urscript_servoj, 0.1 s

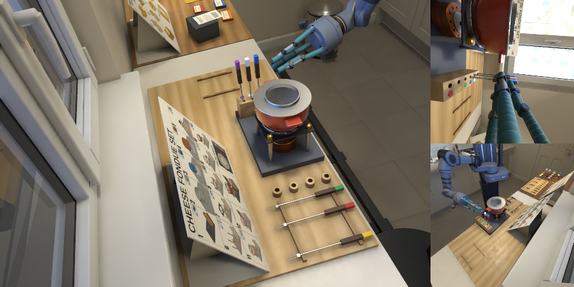R joints 96 -46 63 94 60 94 39, 529 -284 1014, 78 59 -19, -33 66 68, 23. Torso joints 793. Base. Camera 487 617 1662, 20 -65 -73, -98 -16 -13
servoj([1.6757, -0.8022, 1.0932, 1.6455, 1.0473, 1.6423, 0.6818])
rq_move(210)
set_torso([0.793])
set_base([0.000, 0.000, 0.0000])

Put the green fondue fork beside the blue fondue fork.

servoj([1.6803, -0.8155, 1.0175, 1.6205, 0.9231, 1.6703, 0.6550])
